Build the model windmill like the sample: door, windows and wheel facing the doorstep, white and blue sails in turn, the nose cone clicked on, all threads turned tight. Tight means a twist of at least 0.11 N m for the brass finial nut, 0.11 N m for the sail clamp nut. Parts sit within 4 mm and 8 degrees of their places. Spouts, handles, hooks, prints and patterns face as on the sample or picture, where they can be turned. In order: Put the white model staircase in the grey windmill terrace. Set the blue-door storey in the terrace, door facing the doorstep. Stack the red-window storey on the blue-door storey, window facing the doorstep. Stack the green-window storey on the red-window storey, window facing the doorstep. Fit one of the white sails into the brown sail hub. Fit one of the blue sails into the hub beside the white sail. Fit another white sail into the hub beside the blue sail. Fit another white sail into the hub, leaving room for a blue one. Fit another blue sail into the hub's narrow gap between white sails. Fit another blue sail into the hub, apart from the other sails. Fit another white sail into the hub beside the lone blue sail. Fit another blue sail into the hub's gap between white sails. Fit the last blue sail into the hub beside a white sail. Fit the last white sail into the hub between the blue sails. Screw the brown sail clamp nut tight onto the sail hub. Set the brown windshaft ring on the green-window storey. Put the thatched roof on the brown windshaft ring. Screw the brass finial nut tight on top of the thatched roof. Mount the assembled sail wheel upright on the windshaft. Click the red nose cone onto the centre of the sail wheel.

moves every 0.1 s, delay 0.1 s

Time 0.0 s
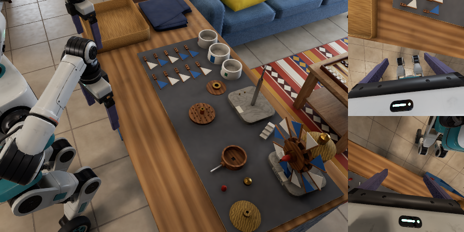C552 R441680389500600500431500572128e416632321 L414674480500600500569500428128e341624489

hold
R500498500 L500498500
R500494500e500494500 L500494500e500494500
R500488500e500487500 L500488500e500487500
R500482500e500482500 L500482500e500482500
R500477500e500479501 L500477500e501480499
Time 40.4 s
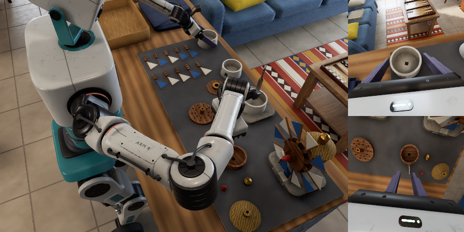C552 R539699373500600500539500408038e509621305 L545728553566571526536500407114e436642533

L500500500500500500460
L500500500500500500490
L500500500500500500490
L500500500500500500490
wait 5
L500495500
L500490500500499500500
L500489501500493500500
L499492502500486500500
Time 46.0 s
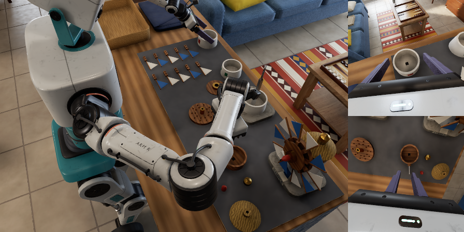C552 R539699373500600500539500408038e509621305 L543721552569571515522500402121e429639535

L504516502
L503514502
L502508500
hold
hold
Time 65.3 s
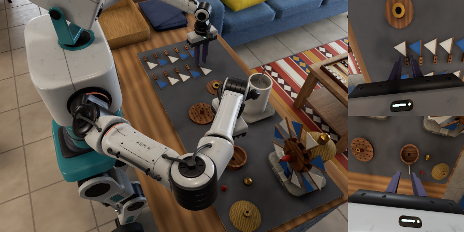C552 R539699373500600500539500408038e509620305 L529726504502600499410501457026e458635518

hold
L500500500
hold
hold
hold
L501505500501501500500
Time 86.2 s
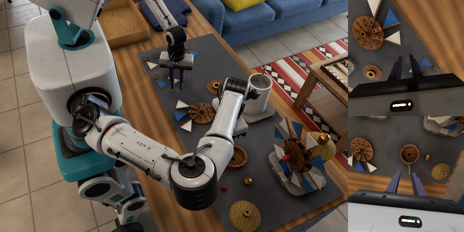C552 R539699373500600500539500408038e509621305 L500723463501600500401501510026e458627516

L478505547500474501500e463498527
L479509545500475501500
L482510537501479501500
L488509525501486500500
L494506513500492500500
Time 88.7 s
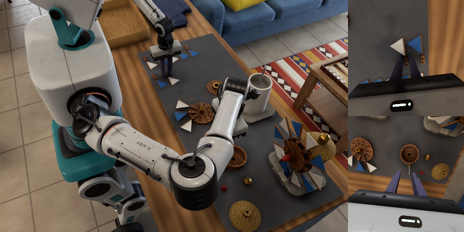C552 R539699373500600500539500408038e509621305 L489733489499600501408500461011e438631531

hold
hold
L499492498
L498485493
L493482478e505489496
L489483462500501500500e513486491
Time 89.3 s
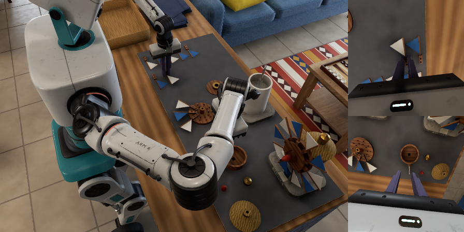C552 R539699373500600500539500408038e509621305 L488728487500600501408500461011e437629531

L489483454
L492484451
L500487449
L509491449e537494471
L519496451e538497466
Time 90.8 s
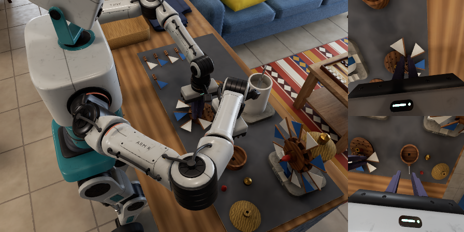C552 R539699373500600500539500408038e509621305 L524724420499600500407499463011e479634478

L524506499
L512503501500501499500
L504501501
hold
hold
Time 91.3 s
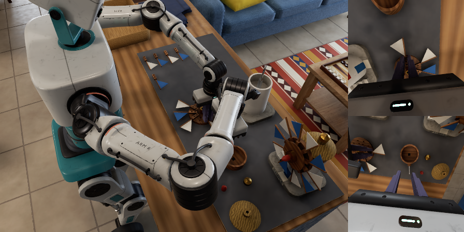C552 R539699373500600500539500408038e509621305 L533726419500600500407500464011e481639470

hold
L500503502
L501507502500501500500
L501509501
L500508500
L500505501500500499500
L500502500
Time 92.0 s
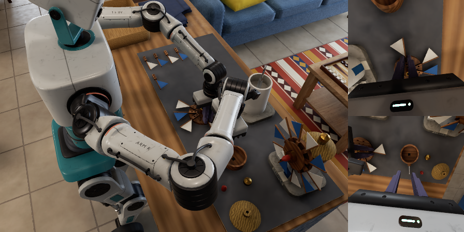C552 R539699373500600500539500408038e509621305 L533729420500600500407500464011e481641470

hold
hold
L500501500500500500510
L500501500500500500503
L500497501
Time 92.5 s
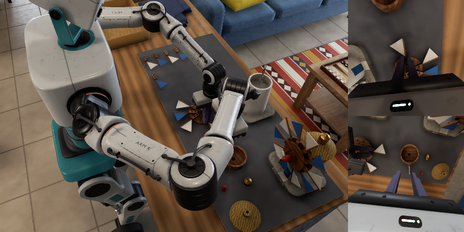C552 R539699373500600500539500408038e509621305 L533730420500600500407500464011e481641470

L499488501
L492481508
L481478521
L472479531e488475544
L466484537500499501500e483476547
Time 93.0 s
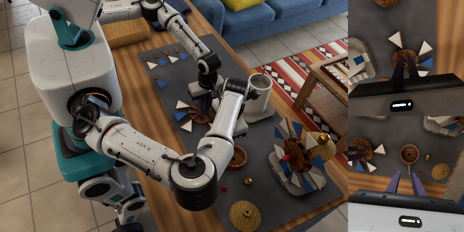C552 R539699373500600500539500408038e509621305 L527721426501600500407501464014e479636478

L463490539500499501512e479481547
L462495540e476488546
L462499541500499501500e473491544
L462501542e470492541
L462501541e467494539
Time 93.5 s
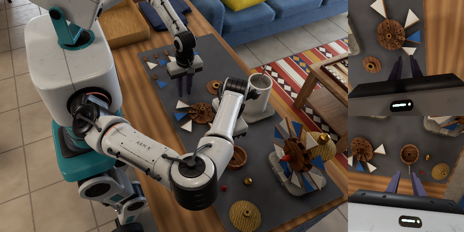C552 R539699373500600500539500408038e509620305 L507718448501600500407501463026e467626504

L462502541e464496537
L462505541500499501500e462498533
L463510540e460503531
L464514539
L466518537
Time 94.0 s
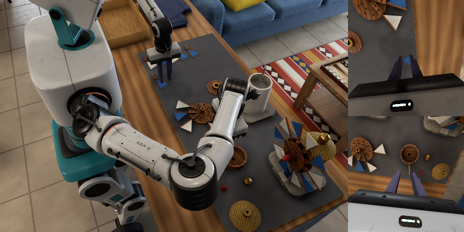C552 R539699373500600500539500408038e509621305 L486721471501600499408501462026e446624525

L472517530501499501500
L481513520
L489508511
hold
hold
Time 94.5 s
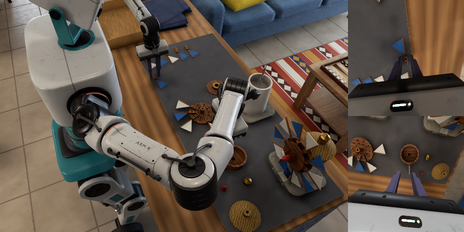C552 R539699373500600500539500408038e509621305 L475728483500600500408500461026e430629535

hold
L500500501
hold
hold
hold
L501505500
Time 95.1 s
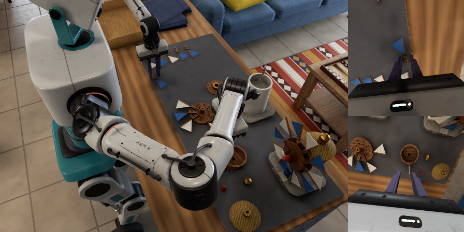C552 R539699373500600500539500408038e509621305 L475728484500600500408500461026e429629535

L502510501
L501511501
L500510501
L500506500
hold
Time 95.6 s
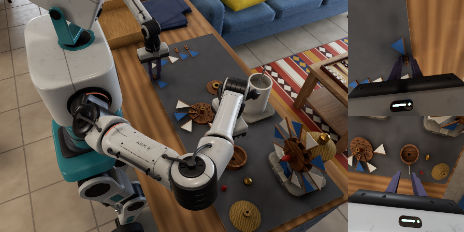C552 R539699373500600500539500408038e509621305 L476732484500600500408500461026e431632535

hold
L500500500500500500474
hold
hold
hold
hold
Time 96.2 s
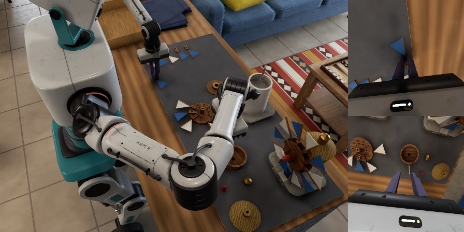C552 R539699373500600500539500408038e509621305 L476733484500600500408500461011e431632534

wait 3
L501493499e502493498
L504486496500501500500
L513483484500505500500
L522484471500509500500
L528488464500511500500
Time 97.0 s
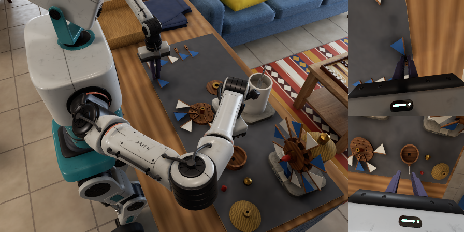C552 R539699373500600500539500408038e509620305 L478728481500600500407500464011e434629533

L531493461500512500500e543496473
L532496460499512500500e542498469
L532498460499512500500e538503469
L531500460499512499500e535505467
L531501460500512499500e533505464
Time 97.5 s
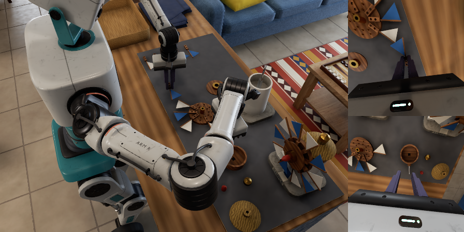C552 R539699373500600500539500408038e509621305 L495724459499600500401499486011e457627517

L531500460500512499500e529507464
L532500460499511499500e526509463
L532500460499511499500e523510462
L531500461500512499500e521510459
L530503462500512499500e518512458
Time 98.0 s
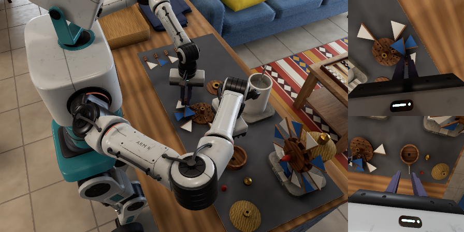C552 R539699373500600500539500408038e509620305 L512724436499600500400499509011e473632495

L528505465500510499500e514511459
L521505474500507499500
L513504485500505499500
L506502494
hold
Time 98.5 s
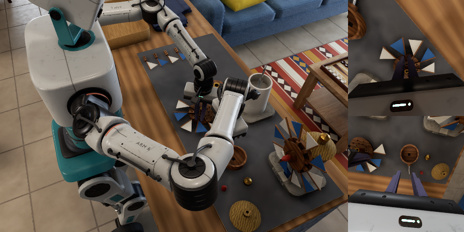C552 R539699373500600500539500408038e509621305 L525726420499600501403499526011e480638476

L501500500
hold
hold
L500500501
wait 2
L500503501
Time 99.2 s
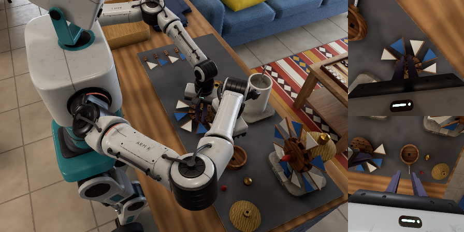C552 R539699373500600500539500408038e509621305 L525726419500600500403500526011e480638475

L500507501499499499500
L500509501
L499508500500500500500
L499505500
L500502500
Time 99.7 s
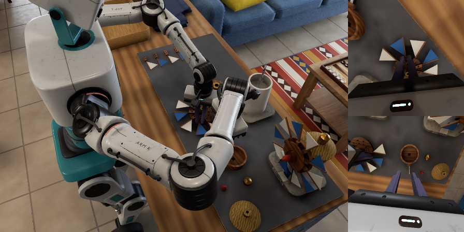C552 R539699373500600500539500408038e509621305 L525730420500600500403500526011e480640476

L500501500
hold
L500501500500500500510
L500501500500500500503
L500500500
L500493500
L500485504500499500500
L498479518500497500500
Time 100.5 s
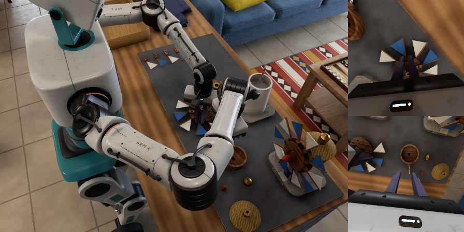C552 R539699373500600500539500408038e509621305 L525729420500600500403500526014e480639476

L496479534500495500500e492482529
L496482545500493500500e487483537
L495486550500492501512e483487540
L494492553500491501500e481491539
L494498554500491501500
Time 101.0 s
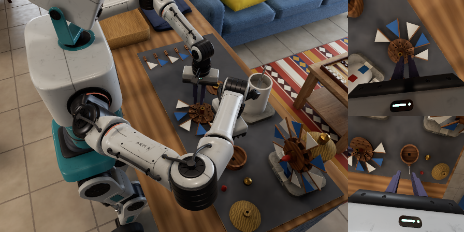C552 R539699373500600500539500408038e509621305 L523718439501600500401501515014e474631493

L494500553500492500500
L495500553501492500500
L495500554501491501500e478497527
L494500553500491501500e478498525
L495500553500492500500e477500524
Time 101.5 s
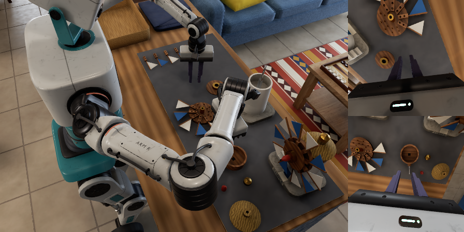C552 R539699373500600500539500408038e509621305 L521718469500600500400500498026e462630512

L494500554501492500500e478501521
L494500554501491500500e478502519
L495500553500491500500e480501516
L495502553500492500500
L495503553501492500500
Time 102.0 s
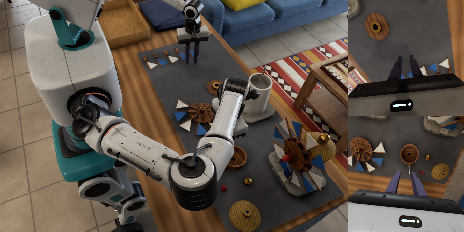C552 R539699373500600500539500408038e509621305 L518718499500600499402500481026e449630524

L495508552501492501500
L495512551500492500500
L495516549500492500500e492510505
L495518545501492500500e497509502
L497515533501494500500
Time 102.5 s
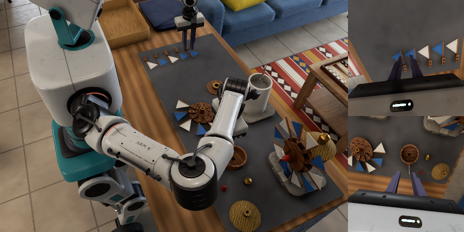C552 R539699373500600500539500408038e509621305 L515723528500600499406499466026e443635529

L498510520501497500500
L500504509
L500501503
hold
hold
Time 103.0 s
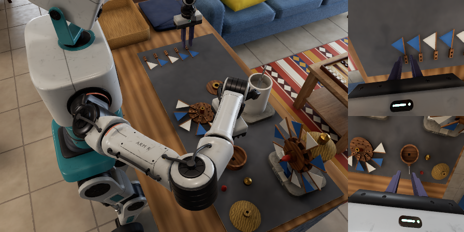C552 R539699373500600500539500408038e509621305 L514728538500600500408500461026e443639529

hold
L500505500
L501510500
L501511500
L501510500
L500506500
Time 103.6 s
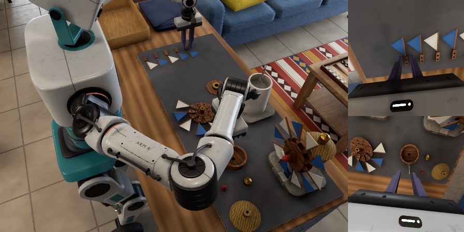C552 R539699373500600500539500408038e509621305 L515731538500600500408500461026e444640529

hold
hold
L500500501500499500474
hold
hold
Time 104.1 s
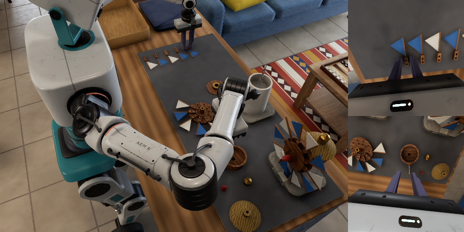C552 R539699373500600500539500408038e509621305 L515733538500600500408500460026e444641529

L500500499
hold
hold
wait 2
L501492498500499500500
L502485493500496500500
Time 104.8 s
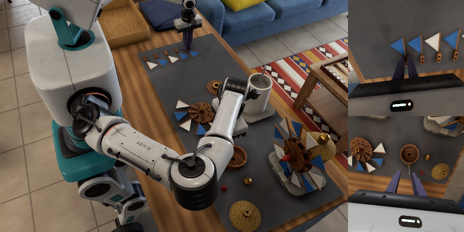C552 R539699373500600500539500408038e509621305 L515733538500600500408500460011e444641529

L506481477500488500500
L510482460500479500500e507484495
L512486451500474500500e514484491
L512492448499472500500
L513497447499471500500
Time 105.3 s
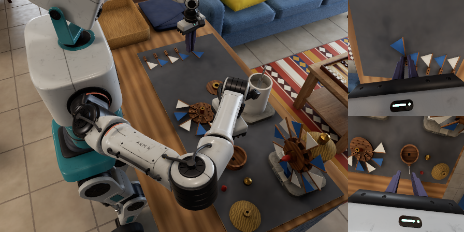C552 R539699373500600500539500408038e509621305 L518724522500600501423501436011e446634527

L514500446499471500500
L513500446500471500500e524495480
L513500447500470500500e525494477
L513500447499470500500e525496475
L513500447499471500500e524497473
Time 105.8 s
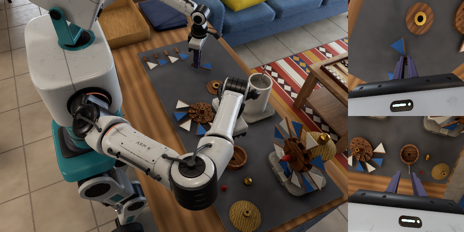C552 R539699373500600500539500408038e509621305 L525723493500600501469501405011e458632517

L514500447499471500500
L514500446499471500500
L513500446500471500500
L513501447500471499500e521500462
L513504449500472499500e518502461
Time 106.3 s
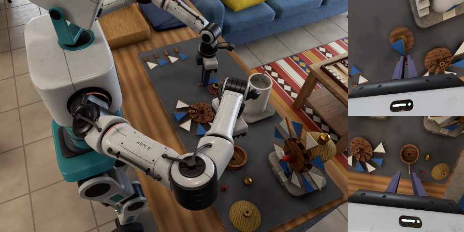C552 R539699373500600500539500408038e509621305 L532723462499600500525500403011e472632499

L512506453500474500500e515506461
L509507464499480500500
L506505478500487499500
L503502490500494499500
hold
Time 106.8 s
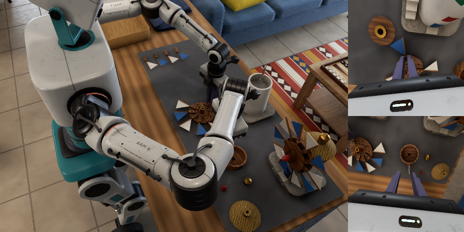C552 R539699373500600500539500408038e509621305 L538726440500600500563501422011e479635480

L500500500499500500500
hold
hold
L500504500
L500508500
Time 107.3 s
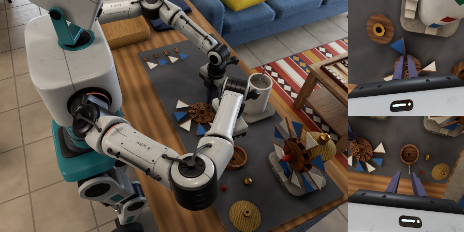C552 R539699373500600500539500408038e509621305 L538726439500600500564500423011e479635480

L500509500
L500508500
L500507500
hold
hold
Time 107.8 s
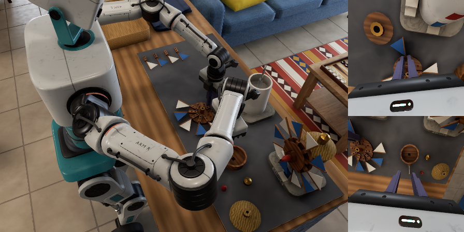C552 R539699373500600500539500408038e509621305 L538730439500600500563500423011e479638479

L500501500501500500510
L500501500501500500503
L500500500
L500495500
L499487503500502499500
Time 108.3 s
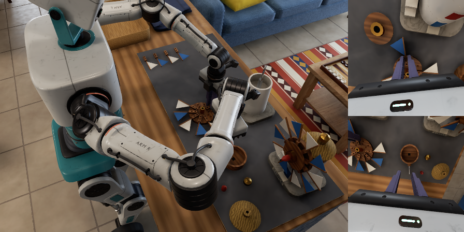C552 R539699373500600500539500408038e509621305 L538729439500600500563501423021e479637479

L492482514500509499500
L484483527500516500512e488481532
L479489537499522501500e483485540
L476494542500526501500e480490542
L475498544500527501500e477491540
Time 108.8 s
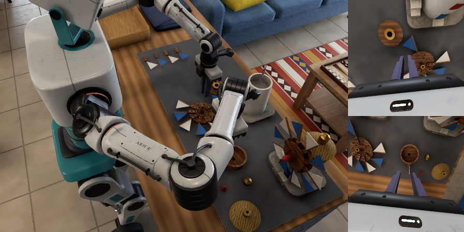C552 R539699373500600500539500408038e509621305 L530722453501600500540500408018e474630492

L474500544500526501500
L475500543500526500500
L474500543501527500500
L475500544501527501500
L475500544501526501500e469499528
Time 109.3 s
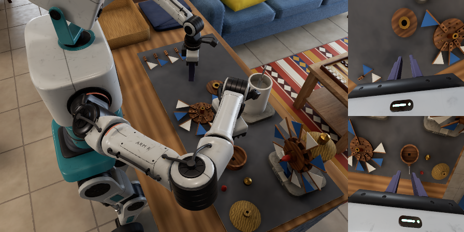C552 R539699373500600500539500408038e509621305 L516721477501600500488500401026e459627515

L475500544500526501500e467499526
L475500544500527501500e467500523
L474501543500527501500e466503521
L475501543501527500500e465504519
L475503543501527500500e466504516
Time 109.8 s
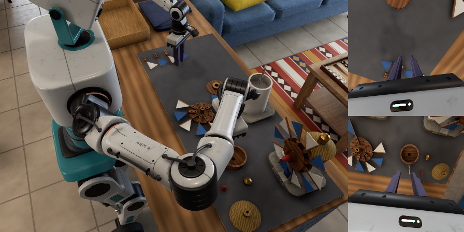C552 R539699373500600500539500408038e509621305 L503722502500600499441500419026e440628530

L475506543500526500500e468505513
L476510541500525500500
L479512537501523500500
L485510527501517501500
L491507517500511501500
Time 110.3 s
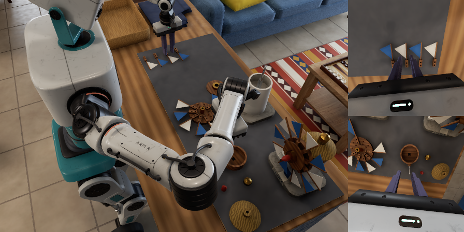C552 R539699373500600500539500408038e509621305 L490726524500600500411500454026e422632537

L496504508
L499501502501501500500
hold
hold
hold
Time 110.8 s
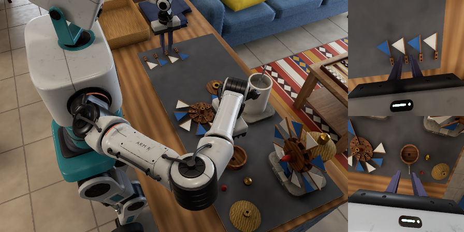C552 R539699373500600500539500408038e509621305 L488728527500600500408500460026e419633538

L500505500
L500510500500501500500
L500512500
L500510500
L499506500
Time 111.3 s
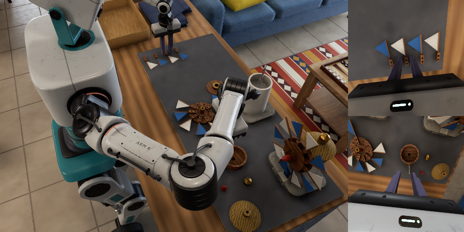C552 R539699373500600500539500408038e509621305 L488732527500600500408500461026e420634538

L500502500
hold
L500500500500500500474
hold
hold
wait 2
